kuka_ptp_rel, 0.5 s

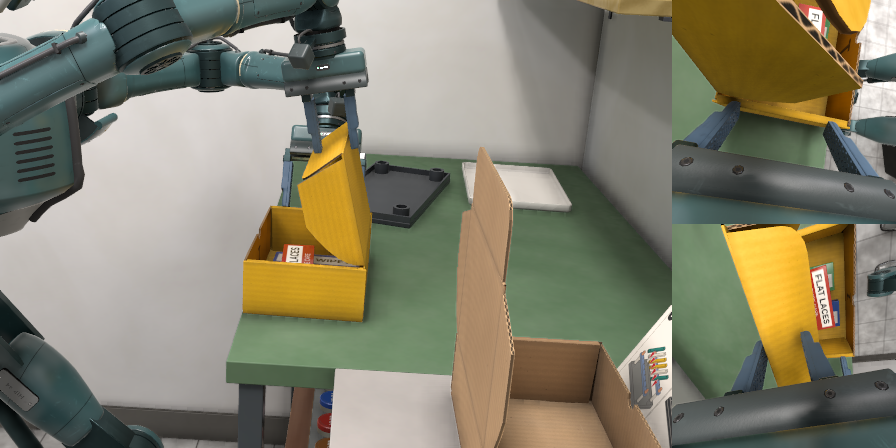R joints 120 -4 -99 62 -68 89 -28, 498 82 1015, 19 2 -98, -98 -5 -19, 40. L joints 92 62 -88 100 116 -73 -52, 465 216 882, 3 -52 -85, -100 -5 0, 100. Torso joints 258. Base. Camera 632 -1109 1293, -10 94 -32, 99 12 5

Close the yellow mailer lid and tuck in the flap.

R: PTP_REL {A1 1.38, A2 5.34, A3 -2.23, A4 22.39, A5 -4.54, A6 -9.05, A7 15.64}
R: GRIP(39.9)
L: PTP_REL {A1 -0.04, A2 0.01, A3 -0.01, A4 -0.04, A5 0.01, A6 0.02, A7 -0.06}
L: GRIP(100.5)
